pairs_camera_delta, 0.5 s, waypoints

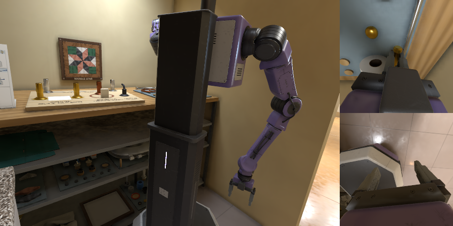R 374 454 945, -7 96 27, 81 21 -54, 94. L -48 -287 1522, -14 92 36, -62 -37 69, 15. Base. Camera 1082, 7 -96 -27

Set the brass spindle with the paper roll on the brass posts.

R: position x=+0 y=+0 z=+0 rotation rx=+0.1 ry=+0.0 rz=+0.0 | L: position x=-16 y=-23 z=-122 rotation rx=-2.9 ry=-0.5 rz=-2.7 grip=-15 | base forward=+0 left=+0 turn_left=+0.0
